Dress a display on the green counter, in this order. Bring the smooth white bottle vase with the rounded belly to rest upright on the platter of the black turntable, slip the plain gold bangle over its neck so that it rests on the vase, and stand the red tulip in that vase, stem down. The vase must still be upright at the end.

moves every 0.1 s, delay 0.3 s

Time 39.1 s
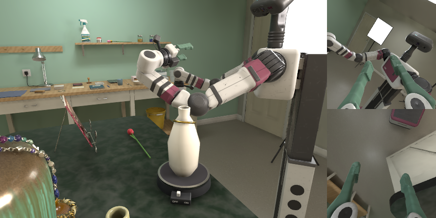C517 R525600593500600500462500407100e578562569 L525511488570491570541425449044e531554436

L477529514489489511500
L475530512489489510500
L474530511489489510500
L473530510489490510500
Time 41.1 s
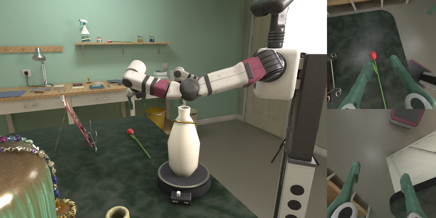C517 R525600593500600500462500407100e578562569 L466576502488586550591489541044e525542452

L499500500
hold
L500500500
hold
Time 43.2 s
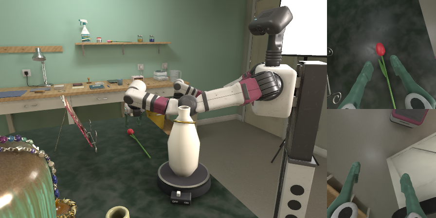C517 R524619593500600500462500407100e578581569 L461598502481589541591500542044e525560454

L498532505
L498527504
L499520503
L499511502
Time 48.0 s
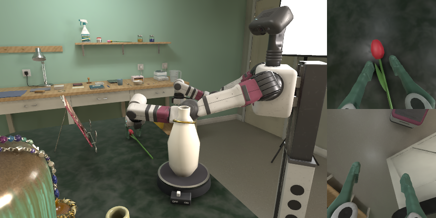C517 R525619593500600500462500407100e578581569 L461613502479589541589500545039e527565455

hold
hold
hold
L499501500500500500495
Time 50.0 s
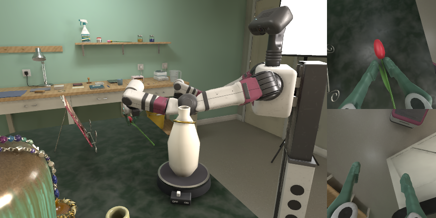C517 R525619593500600500462500407100e578581569 L461590498483586549589492545012e524556449

L509451484510503499500
L510452483510503499500
L511452483510503500500
L511452482511503501500
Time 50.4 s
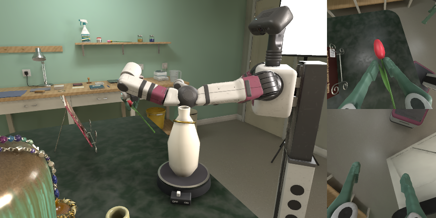C517 R524619593500600500462500407100e578581569 L463571493488580559590483540012e523548444

L511452482511503502500
L511453481512502503500
L511453481512501505500
L511453480513501506500
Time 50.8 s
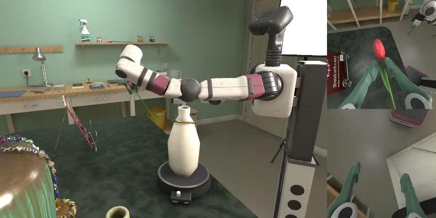C517 R524619593500600500462500407100e578581569 L468549485491569571592478533012e523540437

L511453480514500506500
L510453480514499507500
L511454479514498507500
L512454478515498507500
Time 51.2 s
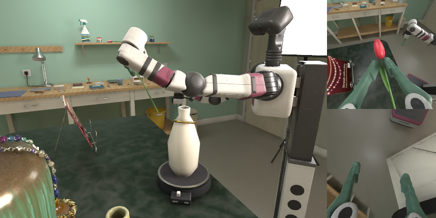C517 R524619593500600500462500407100e578581569 L473525475487552585594479527012e526533427

L515456476517499505500
L518459473518501504500
L520465469518503502500
L522470466517505501500
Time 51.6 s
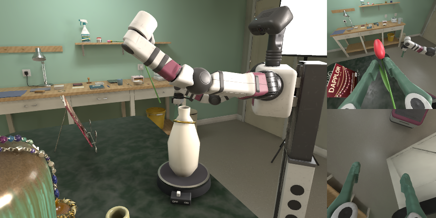C517 R524619593500600500462500407100e578581569 L478504465481530593595483525012e530530419

L522475464517506501500
L522478463517506500500
L522482461517507500500
L522485458517507501500
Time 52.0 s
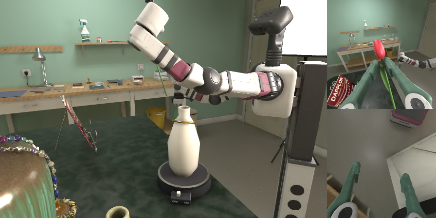C517 R524619593500600500462500407100e578581569 L487489451485504599597481516012e535530411

L522487455517506503500
L523490454516506504500
L524493454516505505500
L524495455515503506500
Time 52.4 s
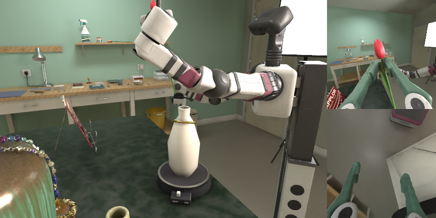C517 R524619593500600500462500407100e578581569 L497481432494478597598480501012e540531404

L526497455514502508500
L527500457514502509500
L525503463512501509500e513510487
L521506470510500508500e515512485
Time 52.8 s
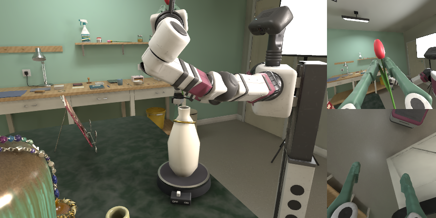C517 R524619593500600500462500407100e578581569 L506478414501458591599488493012e543532400

L514508481506500506500e515512487
L506508491504500503500e513510489
L501505497e508506494
hold
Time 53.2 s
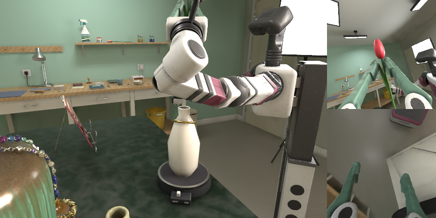C517 R525619593500600500462500407100e578581569 L517479397508443582600502491012e549535395

hold
L500501501
hold
L500500500
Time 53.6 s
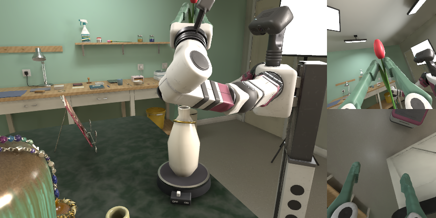C517 R524619593500600500462500407100e578581569 L519481394510440580600505492012e553537392

hold
hold
L499504503501499502500
L498509504501499504500
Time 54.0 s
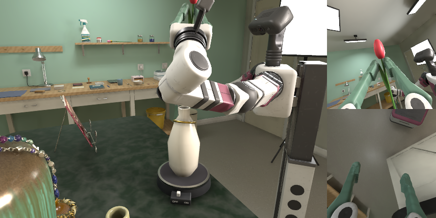C517 R525619593500600500462500407100e578581569 L519481395510441580600505492012e553537392

L498514504501499503500
L499517504
L500518504500499500500
L500518504
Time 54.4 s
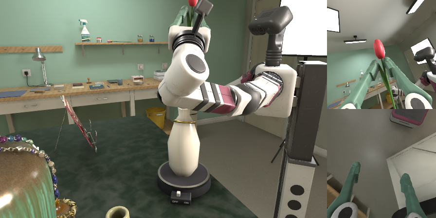C517 R525619593500600500462500407100e578581569 L518484396511440579599509493012e556540389

L500521506499499500500
L499525508
L499531512497499499500
L498536515494498499500
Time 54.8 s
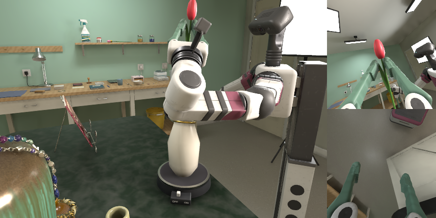C517 R525619593500600500462500407100e578581569 L518492397510440579599509494012e565540384

L499538516493498499500
L499540515493498499500
L498541513493498499500
L498541510493498499500
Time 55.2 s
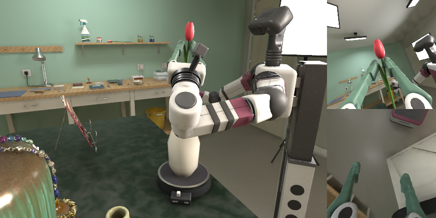C517 R524619593500600500462500407100e578581569 L517505402508443581600508496012e569540382

L499540508493498499500
L499539506494499499500
L500532504495499499500
L500524503496499500500
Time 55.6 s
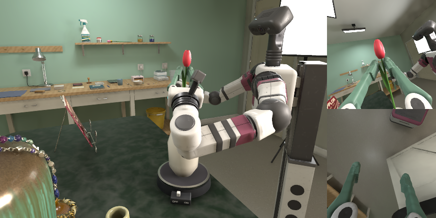C517 R524619593500600500462500407100e578581569 L516525408505451587600506498012e572552382

L500516501
L500509500499499500540
L500504500500500500540
L501500500500500500540
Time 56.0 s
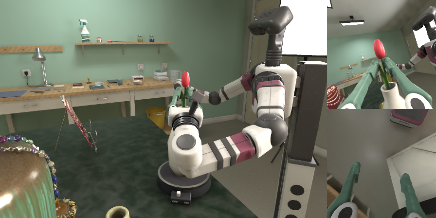C517 R524619593500600500462500407100e578581569 L516537410503457590600505499012e571559383

L500499500500500500540
L500500500500500500540
L500500500500500500540
L500500500500500500535
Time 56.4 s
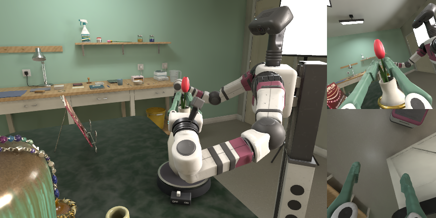C517 R524619593500600500462500407100e578581569 L516540410503457590600505500013e571561384

hold
hold
hold
hold
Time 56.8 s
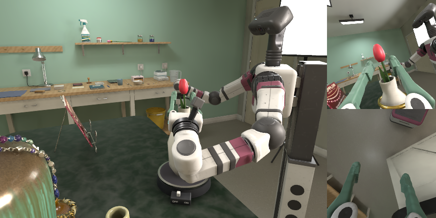C517 R524619593500600500462500407100e578581569 L516540410503457590600505500043e571561384

hold
L500499495500498500500
L500498488500495500500
L499498481500491500500
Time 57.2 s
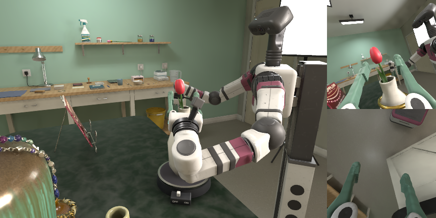C517 R524619593500600500462500407100e578581569 L516540410503457590600505500060e571561384

L498497476500487500500
L498496473500485500500
L498496473500485500500
L498496475500487500500
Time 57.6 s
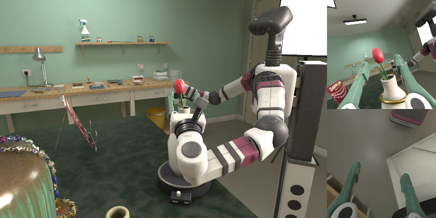C517 R524619593500600500462500407100e578581569 L515539403493457590599505510060e574557382

L498496478500490500500
L499498487500494500500
L499499496501498500500
L500500501
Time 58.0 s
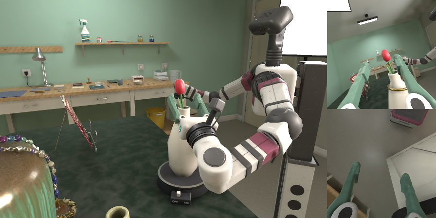C517 R525619593500600500462500407100e578581569 L515538393476457587596505529060e578553380

hold
hold
hold
hold
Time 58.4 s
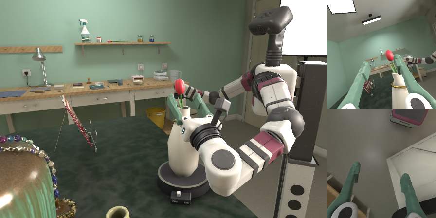C517 R524619593500600500462500407100e578581569 L514537389471457586594505534060e579552379

hold
hold
hold
hold
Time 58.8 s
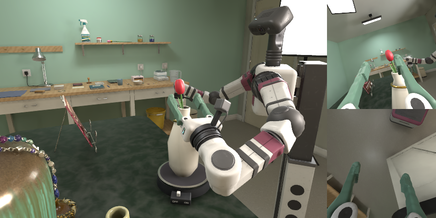C517 R525619593500600500462500407100e578581569 L514537390471457586594505534060e579552379

hold
hold
hold
hold
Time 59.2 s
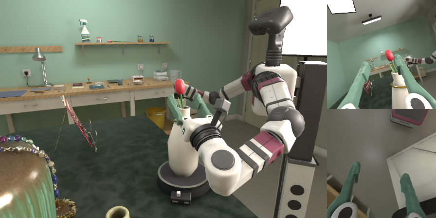C517 R525619593500600500462500407100e578581569 L514537390471457586594505534060e579552379

done
